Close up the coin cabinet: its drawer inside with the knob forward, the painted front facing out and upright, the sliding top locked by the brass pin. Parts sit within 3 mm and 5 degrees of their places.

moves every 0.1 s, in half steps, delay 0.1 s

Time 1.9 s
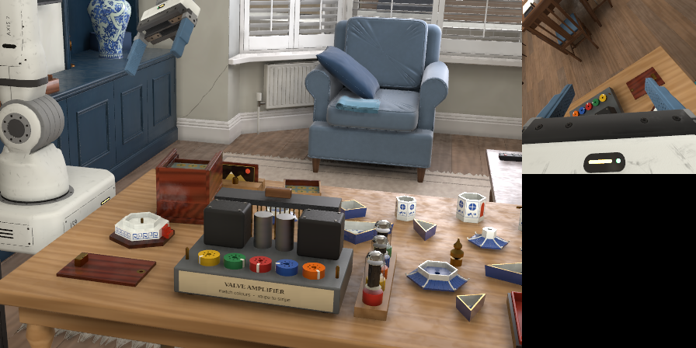C518 R452554572480566428425537555110e375495634

hold
B497500504
B491500515
B481499532
R498498501 B472499551
B463499568
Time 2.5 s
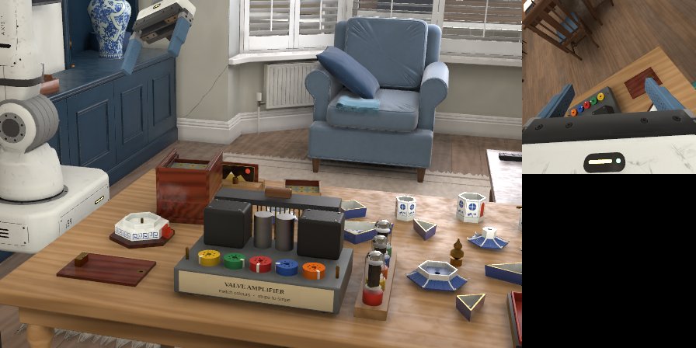C518 R450554575482566427423537552110e372495635

R499500502 B458498584
R499500504 B453497597
B451497606
R501500502500498500500 B451496611
B454496611
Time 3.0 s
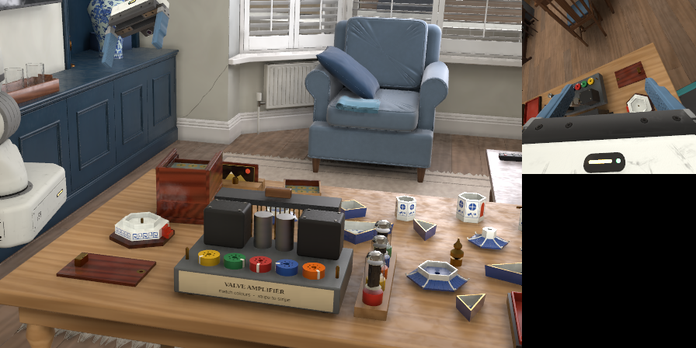C518 R438554598497566425414537535110e350495639

B459495605
B465493592
R500500494 B472492571
B483493550
B491491524
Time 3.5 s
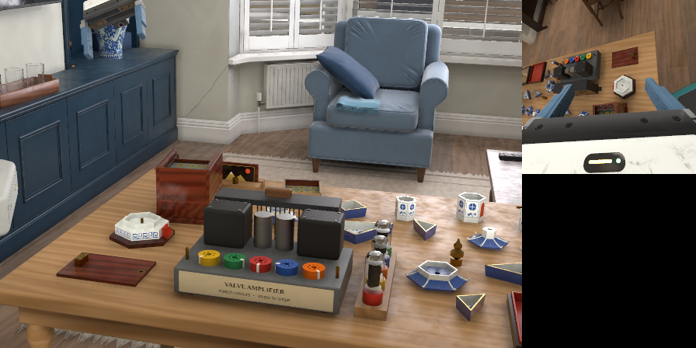C518 R426554625518566427408537511110e330495642

R500500492500502500500
hold
hold
hold
R500500500
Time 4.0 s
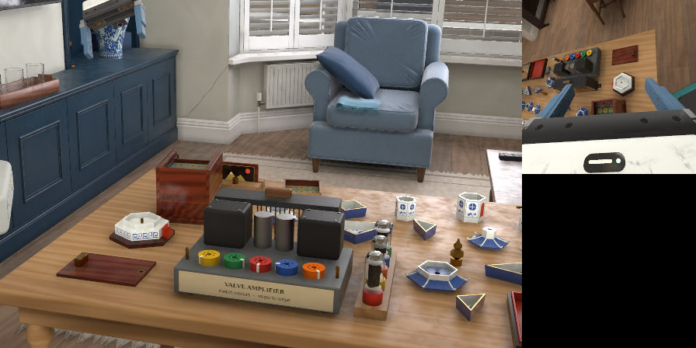C518 R426554626518566427408537510110e328495642

hold
hold
hold
R524498511501492502460 B500500500
R550502524503482505460
R574526534502472507460
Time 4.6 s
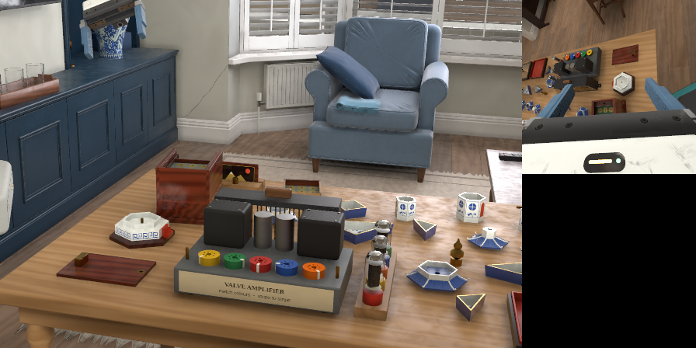C518 R427554627519566427407537509110e329495643

R577550537504466507460
R575560537504462507460
R575562537504460509460
R569560535504460509460
R565558534504460509462
